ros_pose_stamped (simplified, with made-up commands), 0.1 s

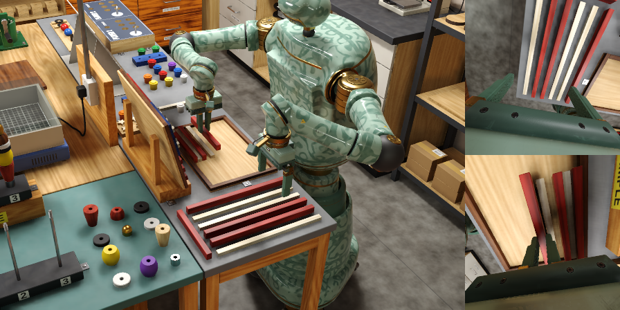R 430 -78 57, -1 0 -100, 100 1 -1, 15. L 439 371 157, -2 -1 -100, 1 -100 1, 110. Base. Camera 1143 1408 1101, -40 -72 -57, -88 47 3
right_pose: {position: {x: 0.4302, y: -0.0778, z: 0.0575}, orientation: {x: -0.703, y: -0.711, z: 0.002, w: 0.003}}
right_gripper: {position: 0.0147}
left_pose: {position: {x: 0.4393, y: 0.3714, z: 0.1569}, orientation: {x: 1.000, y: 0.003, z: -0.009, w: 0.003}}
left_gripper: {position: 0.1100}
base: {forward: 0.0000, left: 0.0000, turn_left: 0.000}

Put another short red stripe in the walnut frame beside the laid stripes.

right_pose: {position: {x: 0.4297, y: -0.0777, z: 0.0548}, orientation: {x: -0.703, y: -0.711, z: 0.001, w: 0.003}}
right_gripper: {position: 0.0000}
left_pose: {position: {x: 0.4393, y: 0.3716, z: 0.1568}, orientation: {x: 1.000, y: 0.003, z: -0.009, w: 0.003}}
base: {forward: -0.0001, left: -0.0002, turn_left: 0.000}
